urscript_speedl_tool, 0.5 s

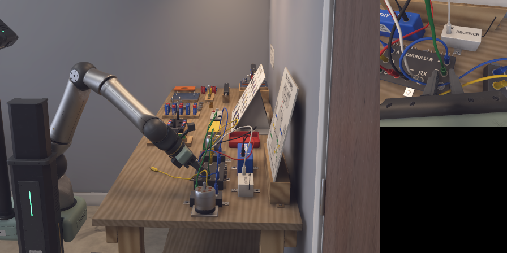R 36 609 1679, 70 70 15, 22 -1 -98, 21. Base. Camera 670, 0 26 97, 100 2 0

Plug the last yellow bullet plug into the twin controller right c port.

speedl(in_tool([-0.007, -0.036, -0.103, 0.01, -0.50, 0.46]), a=5)
rq_move(115)
set_base([0.000, 0.000, 0.000])
